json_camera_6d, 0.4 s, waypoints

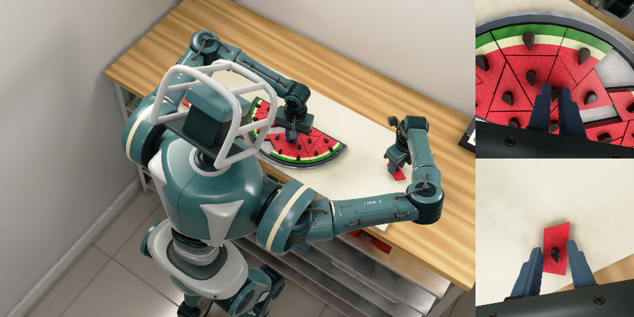R 489 25 1749, -1 54 84, 82 -48 31, 30. L 170 -63 1791, 0 55 83, -94 -29 19, 11. Base. Camera 1521, 0 -54 -84
{"right": {"position": [0.489, 0.025, 1.749], "rotation": [-0.574, -0.691, 0.440, 0.819, -0.480, 0.314], "gripper": 0.030}, "left": {"position": [0.170, -0.063, 1.791], "rotation": [-0.348, 0.780, -0.520, -0.938, -0.290, 0.192], "gripper": 0.011}, "base": [0.000, 0.000, 0.000]}

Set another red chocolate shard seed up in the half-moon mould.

{"right": {"position": [0.490, 0.025, 1.749], "rotation": [-0.573, -0.691, 0.439, 0.819, -0.480, 0.314], "gripper": 0.010}, "left": {"position": [0.170, -0.062, 1.792], "rotation": [-0.348, 0.780, -0.519, -0.937, -0.290, 0.192], "gripper": 0.026}, "base": [0.000, 0.000, 0.000]}
